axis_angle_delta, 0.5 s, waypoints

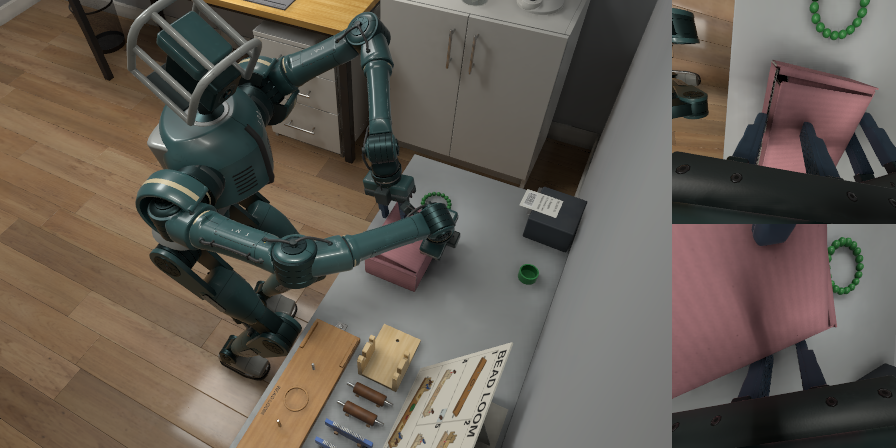R 586 15 55, 1 44 -90, 14 89 43, 28. L 464 35 92, 17 -3 -99, 98 -13 17, 40. Base. Camera 692 -789 1127, -27 57 -78, 93 35 -6

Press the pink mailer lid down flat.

right position: 0.0 0.0 0.0; rotation: 0.37 0.81 -0.46 0.1
left position: -0.1 0.0 -1.4; rotation: 0.12 0.99 0.00 9.7; gripper: 4.0
base: 0.0 0.0 0.0
